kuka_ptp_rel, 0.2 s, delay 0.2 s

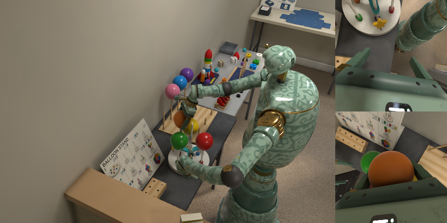R joints 62 -2 -57 85 80 -122 75, 503 72 296, 32 18 -93, 52 -85 1, 97. L joints 65 70 -94 101 124 -64 -67, 363 305 142, -9 -48 -87, -98 18 0, 110. Torso joints 412. Base. Camera 161 1460 1497, 23 -75 -62, -95 -32 4

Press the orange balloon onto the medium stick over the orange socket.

R: PTP_REL {A1 -0.65, A2 0.00, A3 -0.32, A4 -0.63, A5 -1.34, A6 1.45, A7 -1.12}
R: GRIP(85.2)
L: PTP_REL {A1 0.01, A2 -0.17, A3 0.02, A4 -0.31, A5 0.18, A6 -0.13, A7 -0.11}
